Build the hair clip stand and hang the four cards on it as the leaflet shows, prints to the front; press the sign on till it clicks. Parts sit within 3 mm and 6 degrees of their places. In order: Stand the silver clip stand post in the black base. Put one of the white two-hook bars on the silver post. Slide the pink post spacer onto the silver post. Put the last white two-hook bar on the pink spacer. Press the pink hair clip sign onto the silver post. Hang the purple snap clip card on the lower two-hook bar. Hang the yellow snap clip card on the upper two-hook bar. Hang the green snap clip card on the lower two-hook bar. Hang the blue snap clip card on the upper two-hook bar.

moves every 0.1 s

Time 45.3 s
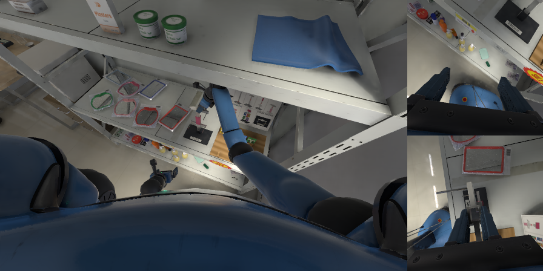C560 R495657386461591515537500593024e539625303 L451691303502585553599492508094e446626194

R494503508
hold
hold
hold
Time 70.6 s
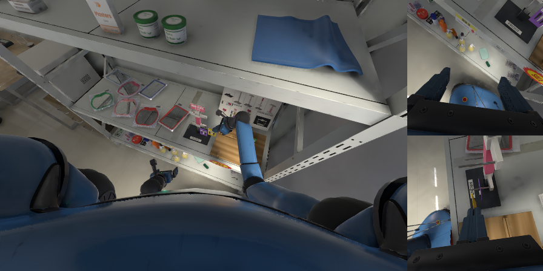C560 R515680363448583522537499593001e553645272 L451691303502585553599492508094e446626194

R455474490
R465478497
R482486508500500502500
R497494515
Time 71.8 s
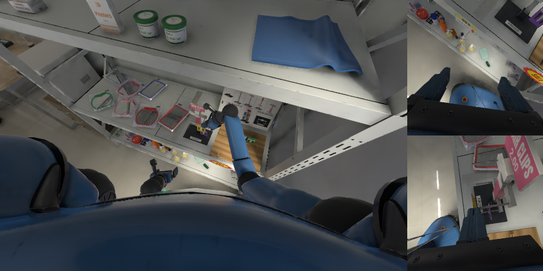C560 R501670366447582521537500593001e549643278 L451691303502585553599492508094e446626194

R504501509
R504500510
R505500513
R506502516
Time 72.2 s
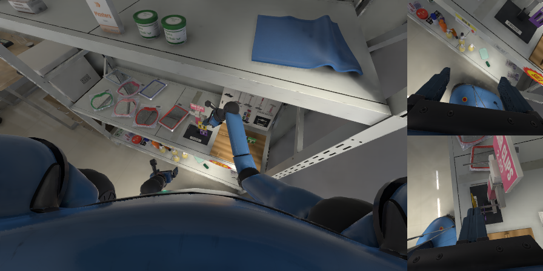C560 R503671370446582521537500593001e549642281 L451691303502585553599492508094e446626194

R506502514
R504503508
R501502504
hold
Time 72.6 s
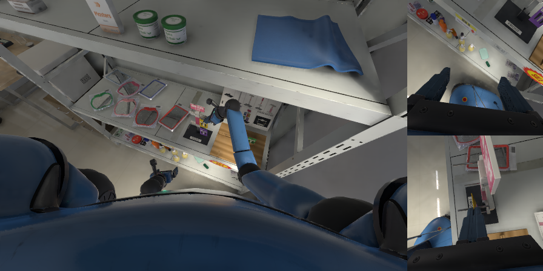C560 R505672375446582521537500593001e549640285 L451691303502585553599492508094e446626194

R500499499
hold
R500500500500500500517
hold
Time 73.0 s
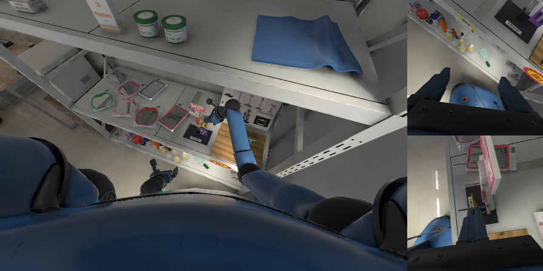C560 R505672375446582521537500593001e549640285 L451691303502585553599492508094e446626194

hold
hold
hold
hold
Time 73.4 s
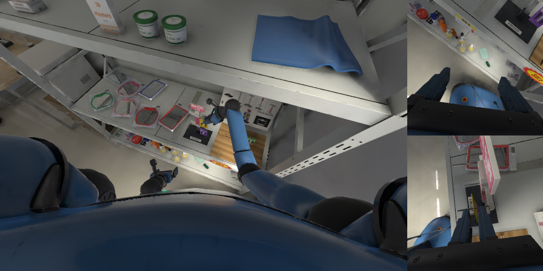C560 R505672375446582521537500593018e549640285 L451691303502585553599492508094e446626194

R501498499 L500500500500499499460
R507491497 L502503504499495496460
R516487493500501499500 L504506508498489491460
R526498485501504498500 L507510514497480485460
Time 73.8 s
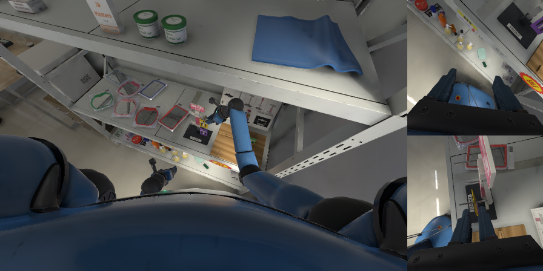C560 R510668372448582523539499592018e550641284 L452693306504586551596482521064e446628196

R534515478502508497500 L510513519496472480460
R536528473502510495500 L512514523495469477465
R535535469502510494500 L512513525493467476500
R535536465503510494500 L513511526492465476500
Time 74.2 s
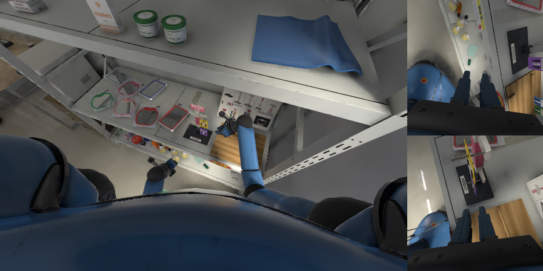C560 R526681360458585532552493585018e554647265 L457699316511588547563458565022e446636208

R535532462503510494500 L514510526492465476500
R534528459503510494500 L514509527491465476500
R533525456503510493500 L515507528490465477500
R533520454503510492500 L516504528489465478500
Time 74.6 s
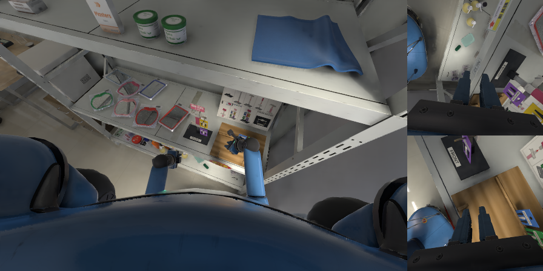C560 R541693340472586542563483576018e556650240 L464703329518589542504457590022e446644223

R532516451502509492500 L516502528488465478500
R530511449502509491500 L516501528487465478500
R529506448503508491500 L516499528486465479500
R527501446503507491500 L516497527486467482500
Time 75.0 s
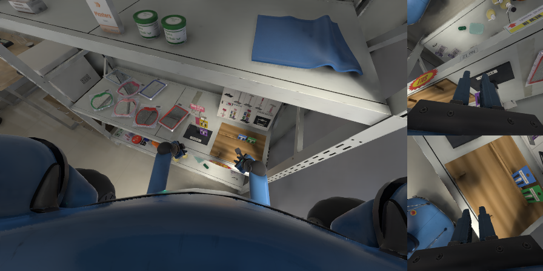C560 R554697317489587548569472567018e553645213 L471703341527590535446484582022e447648239

R525496445503507490500 L515496524487471484500
R522490447502507490500 L511496517490479488500
R519486451502506491500 L507497510494486492500
R514487462502504493500 L503498505497493496500
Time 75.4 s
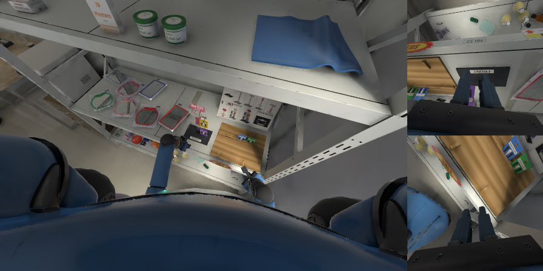C560 R563693295506586551570460559018e547631189 L476702348531590532423504564022e448650250

R508490476501502495500
R504495489500501497500
hold
hold
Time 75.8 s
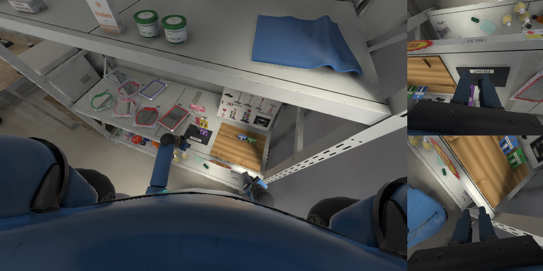C560 R564691290510585552570457558018e545626183 L476701348531590531423505564022e448650250

R500500500
B500500499
B499499492
B499498479
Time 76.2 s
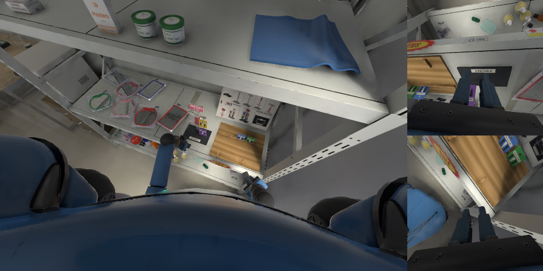C560 R565690290510585551570457558018e546626183 L476702348531590531423505564022e448650250

B498497464
B497497450
B496496441
B495495434
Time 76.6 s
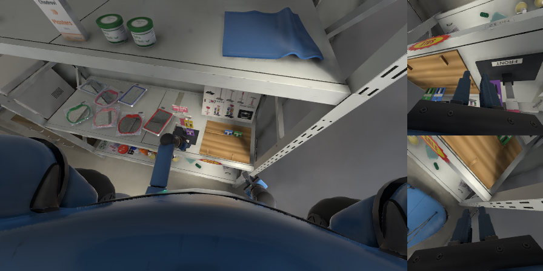C560 R564691290510585551570457558018e546626184 L476702348531590531423505564022e447650249

B495495431
B495495432
B496496437
B497496445
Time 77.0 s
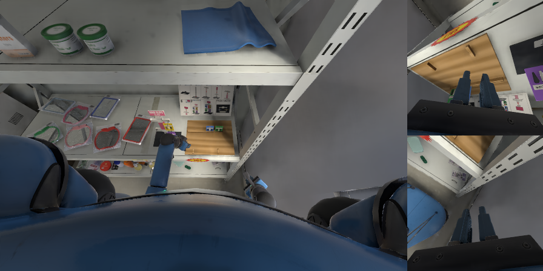C560 R564691290509585551570457558018e545626184 L476701348531590531423504564022e447650250

B497497456
B498498470
B499499485
hold
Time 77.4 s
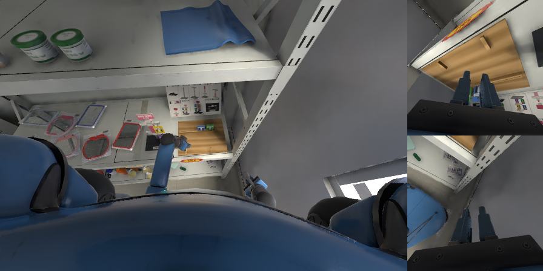C560 R564691290509585551570457558018e545626183 L476701348531590531423504564022e448650251

hold
L503502505497494497500
L507505511494488494500
L512507518490480490500
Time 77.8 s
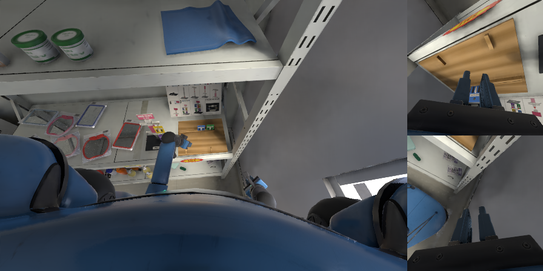C560 R564691290510585551570457558018e545626183 L478703351533590530416514552022e448650254

L515507524485473487500
L517507528482469485500
L519506530481466485500
L520503529480466485500
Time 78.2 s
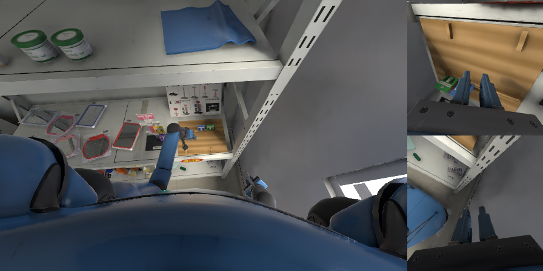C560 R564691290510585551570457558018e545626183 L486706364540589523409541500022e451649269

L519500528479466486500
L519498527478466487500
L520496526478466488500
L519494525477466489500
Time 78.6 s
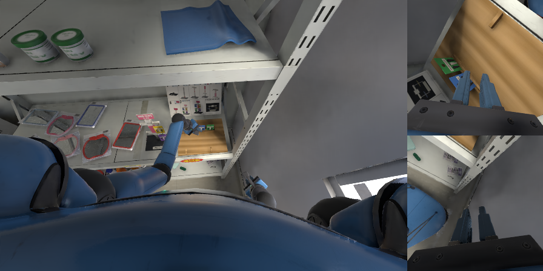C560 R564691290510585551570457558018e545626183 L495705376547587515433546441022e454644287

L519492524476466489500
L520490524476466489500
L519488523476467491500
L517487520476470492500
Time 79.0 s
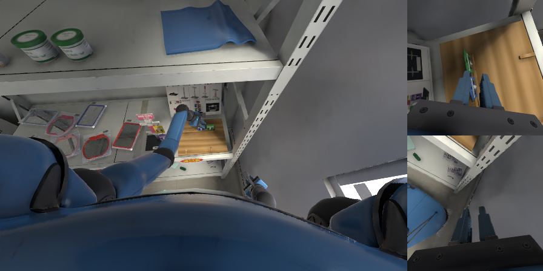C560 R564691290510585551570457558018e545626183 L504701386554584509479523405022e457637302

L516487516479473493500
L512490511484480495500
L507493507490487497500
L503496503495494499500
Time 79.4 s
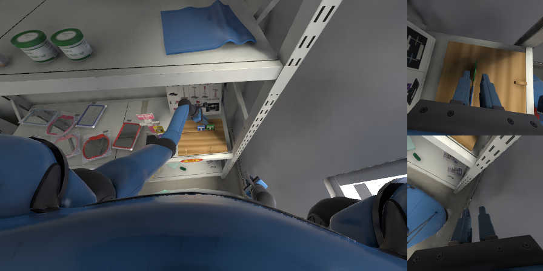C560 R564691290510585551570457558018e545626183 L508697391557582506507502400022e459631311

hold
hold
L500500500
L500501500
L503509500
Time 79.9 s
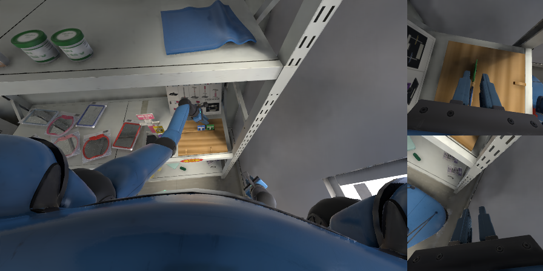C560 R564691290510585551570457558018e545626183 L508697391557582505507502400022e460630311

L505517500499500500500
L506520500
L505520501
L504518500
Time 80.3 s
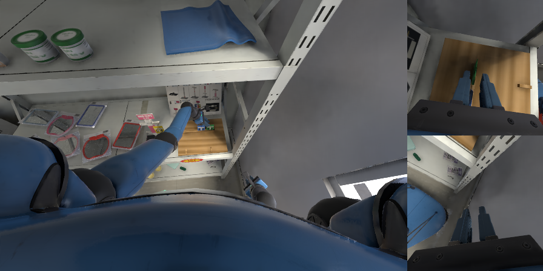C560 R564691290510585551570457558018e545626183 L511706391557582504507501400022e462626316

L502513500
L500506500
L500501500
hold
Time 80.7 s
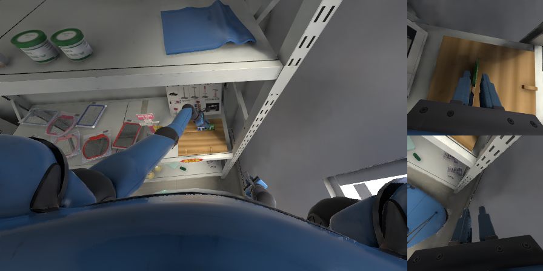C560 R564691290510585551570457558018e545626183 L511709391557582505507501400022e463623319

L500500500500500500478
hold
hold
hold
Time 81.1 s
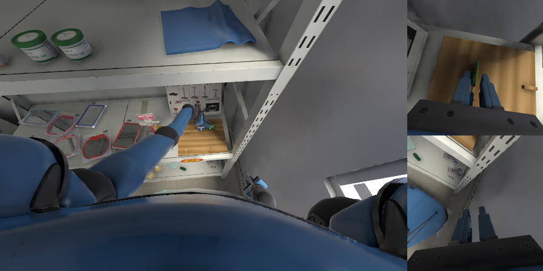C560 R564691290510585551570457558018e545626183 L511709391557582505507501400014e463622320

hold
hold
hold
hold
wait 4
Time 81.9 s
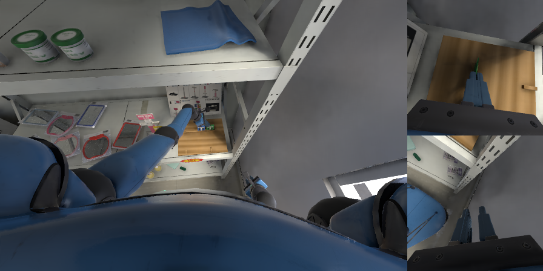C560 R564691290510585551570457558018e545626183 L511709391557582504507501400001e463622320

L501488500
L501478498
L500478487
L500482475
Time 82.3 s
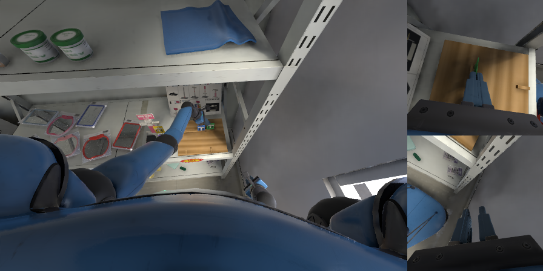C560 R564691290510585551570457558018e545626182 L512702388557582505507501400001e461630311

L493481469500500499500
L478474469
L465469469
L458468470
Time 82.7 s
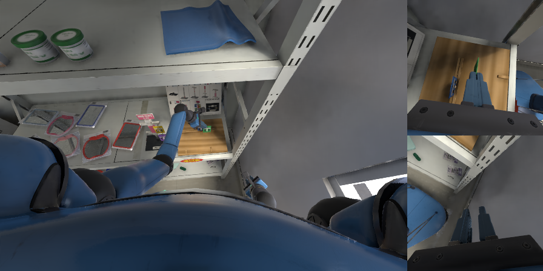C560 R564691290510585551570457558018e545626183 L502691375557582505507501400001e455642294

L455471472500500501500
L451476474501499502500
L447482476502499502500
L444488477502499502500
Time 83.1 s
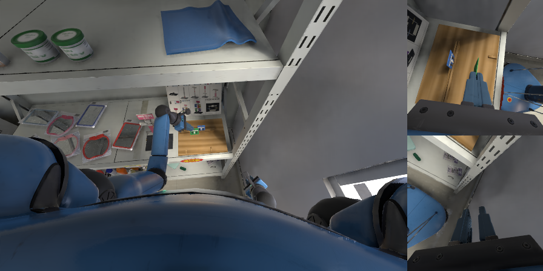C560 R564691290510585551570457558018e545626183 L481680364555583508509504401001e449647281

L443493478503498502500
L442497478504497503500
L442500477504497503500
L443503476504497503500
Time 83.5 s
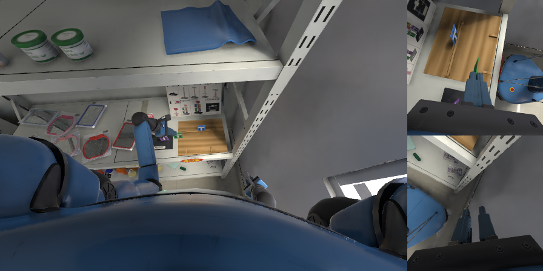C560 R564691290510585551570457558018e545626183 L455678354552584516513510401001e445649270

L444506475504497503500
L444509474503497503500
L445513475502498503500
L446519478500500502500
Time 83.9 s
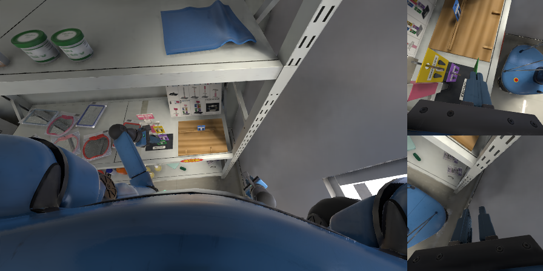C560 R564691290510585551570457558018e545626183 L431681344548585523517516403001e443649264

L448525486497502499500
L452530500493504496500
L458531512490506495500
L468524520491506496500
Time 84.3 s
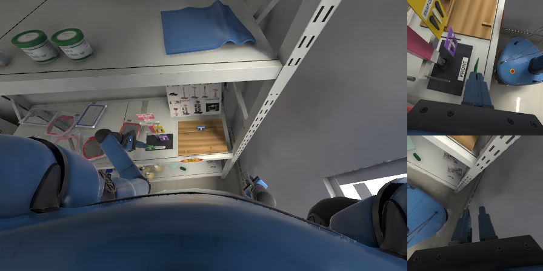C560 R564691290510585551570457558018e545626183 L410694343554583512512507401001e431646276

L478514523494505497500
L489505523497502498500
L496500518
L499499509500500501500
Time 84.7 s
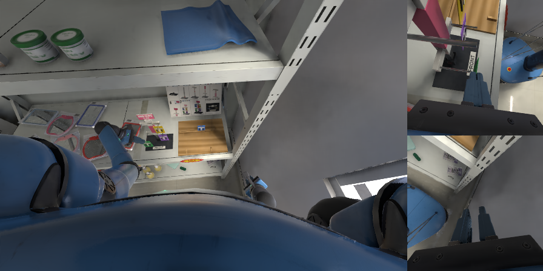C560 R564691290510585551570457558018e545626182 L404697352558582505508500400001e422639288

L500500502
hold
hold
hold
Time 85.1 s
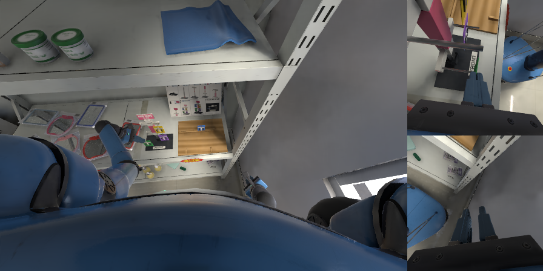C560 R564691290510585551570457558018e545626183 L404698353557582505508500400001e421639289

L499500504
L499500508
L499500509
L499500510
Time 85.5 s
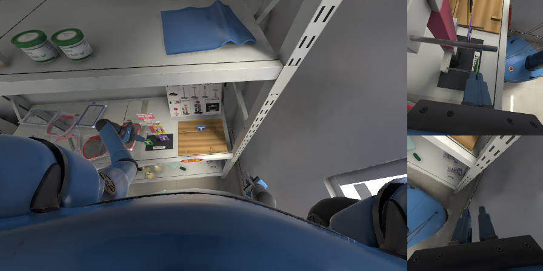C560 R564691290510585551570457558018e545626183 L404698356557582505508500400001e420638291

L499501514
L499502518
L499503514
L499502508
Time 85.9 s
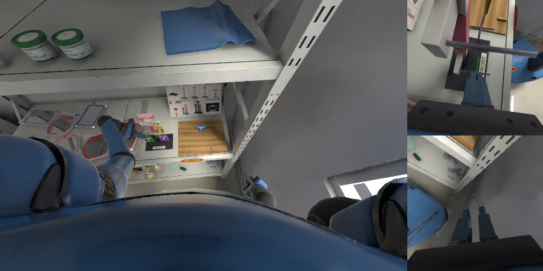C560 R564691290510585551570457558018e545626183 L403699362557582505508500400001e417634297

hold
L500500500
hold
hold
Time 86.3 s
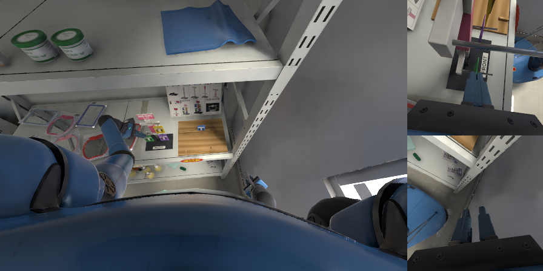C560 R564691290510585551570457558018e545626183 L403699363557582505508500400001e417633298

L500500500500500500517
hold
hold
hold
hold
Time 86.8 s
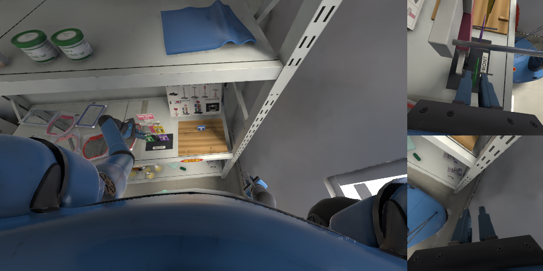C560 R564691290510585551570457558018e545626183 L403699363557582505508500400018e417633298

hold
L499498500
L493490499
L488482497501499501504
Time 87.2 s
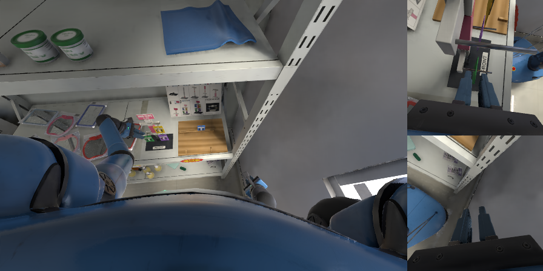C560 R564691290510585551570457558018e545626183 L401696362557582505508501400018e416633298

L490480488504497502500
L495480478508494504500
L501480473510493505500
L511478470510493506500
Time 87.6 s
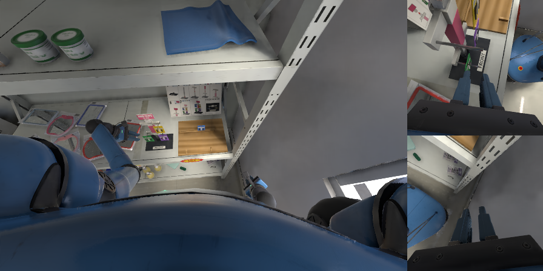C560 R565691290510585551570457558018e545626183 L400687353550584520516514402022e423641285

L520477468510493506500
L533476475509494504500
L545475484506496502500
L554479496502500499500
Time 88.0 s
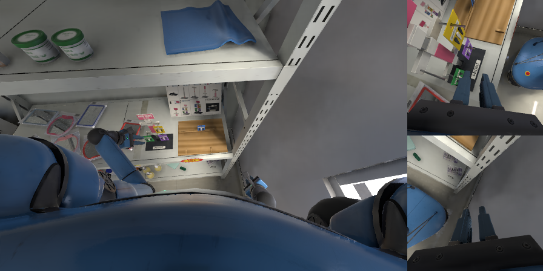C560 R564691290510585551570457558018e545626183 L415676344542584533523526406022e439649267

L559485505499502497500
L560493511496504495500
L560498515495505495500
L559503518494505495500
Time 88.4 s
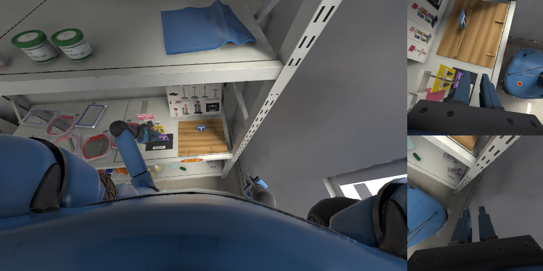C560 R564691290510585551570457558018e545626183 L442673349549584526518519404022e444649264

L559506519493506495500
L556510522493506495500
L553514527493505496500
L549518531494504497500
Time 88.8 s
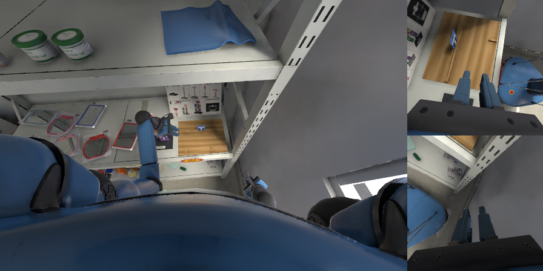C560 R564691290510585551570457558018e545626183 L465679359555583512511507401022e445648273

L546520535495503497500
L542522538496502497500
L538524540497502498500
L534525541
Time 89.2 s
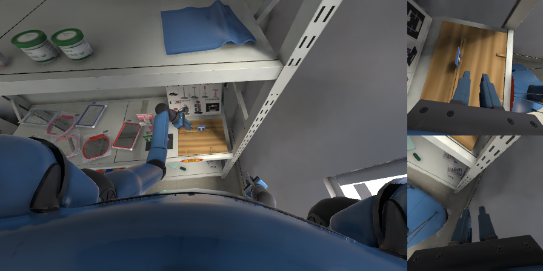C560 R564691290510585551570457558018e545626183 L483689376558581505507501400022e448643291

L529524542499500500500
L521519534
L514513524501500501500
L507508513
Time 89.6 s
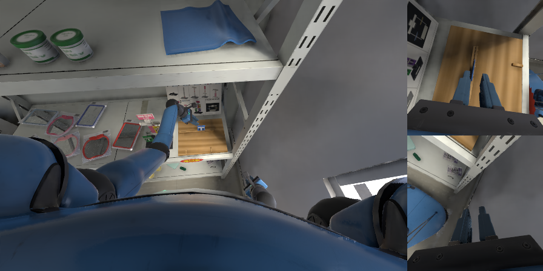C560 R564691290510585551570457558018e545626182 L492697389557582504507500400022e452634307

hold
hold
L502509499
L505518500499500500500
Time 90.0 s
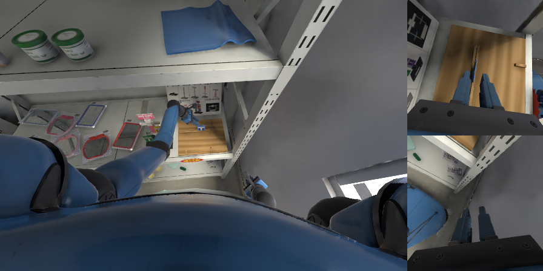C560 R564691290510585551570457558018e545626183 L492700389557582504507500400022e453633309

L506521500
L505520500
L503518500
L502512500
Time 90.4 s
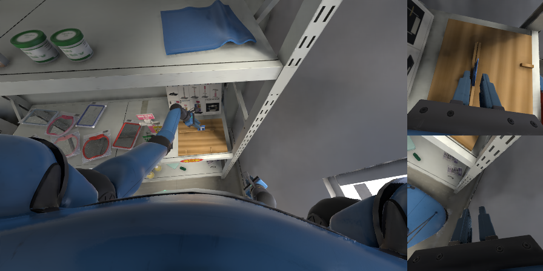C560 R564691290510585551570457558018e545626182 L494708389557582504507499400022e454630313

L501506499
hold
hold
L500500500500499500478
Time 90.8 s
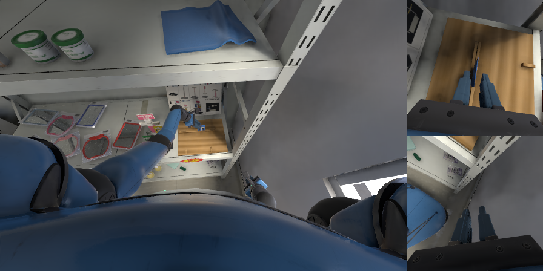C560 R564691290510585551570457558018e545626183 L495709389557582504507500400022e454629314

hold
L500500500500500500500
hold
hold
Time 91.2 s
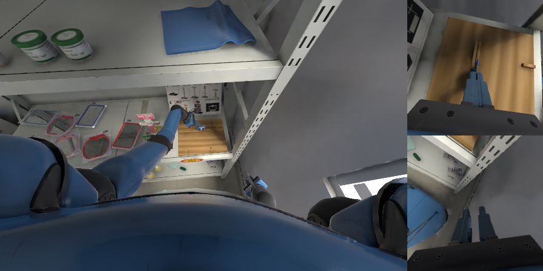C560 R564691290510585551570457558018e545626183 L495709389557582504508500400001e454629314

hold
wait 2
L500491499
L500481498
L501478489
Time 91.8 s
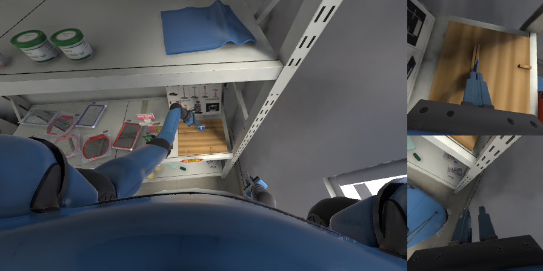C560 R564691290510585551570457558018e545626182 L494704388557582504508500400001e454631311

L501479478
L497477467
L492473461500501499500
L487471462
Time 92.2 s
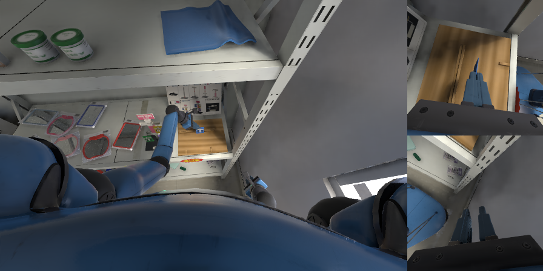C560 R564691290510585551570457558018e545626183 L492693374557582505507500400001e452642294

L485472468
L488479477499501500500
L492487486
L496493493499501500500
